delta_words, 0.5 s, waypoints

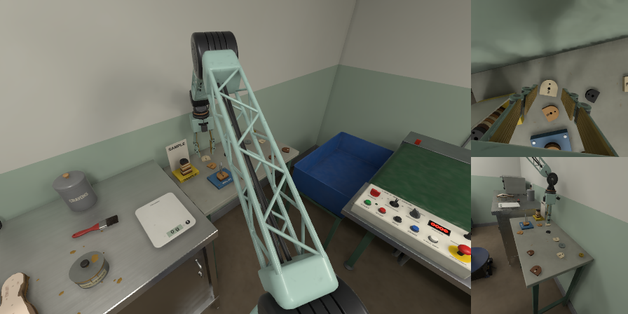R -184 721 1010, 1 100 -1, 94 0 35, 68. Camera 779, 0 60 80, 100 0 0

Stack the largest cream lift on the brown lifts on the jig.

R left 1 down 32 near 2 cw 2
